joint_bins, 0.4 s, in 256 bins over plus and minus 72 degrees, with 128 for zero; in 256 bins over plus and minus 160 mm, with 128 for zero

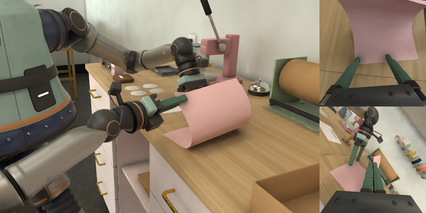R joints 39 21 -62 107 -143 15 -41, 450 138 996, 42 91 1, 59 -28 75, 2. L joints 28 55 -22 112 -114 79 -3, 481 271 895, 42 -30 -86, -58 -81 0, 80. Torso joints 320. Camera 658 -540 1239, -34 87 -35, 93 37 1

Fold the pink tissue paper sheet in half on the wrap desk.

128 127 122 127 128 131 98 0 128 128 128 128 128 128 128 255 128
